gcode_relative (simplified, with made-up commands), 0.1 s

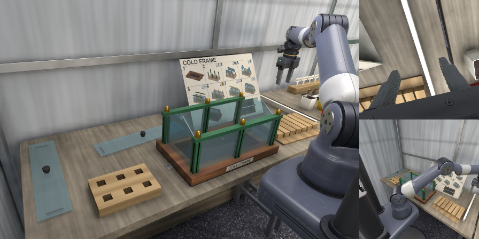R 555 -416 148, 0 0 -100, -2 -100 0, 64. Base. Camera -162 657 504, 74 -49 -46, -52 -85 6

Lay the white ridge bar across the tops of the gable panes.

G91 G1 X-0.6 Y-0.2 Z-5.4 A0.0 B0.0 C0.0 S32.3
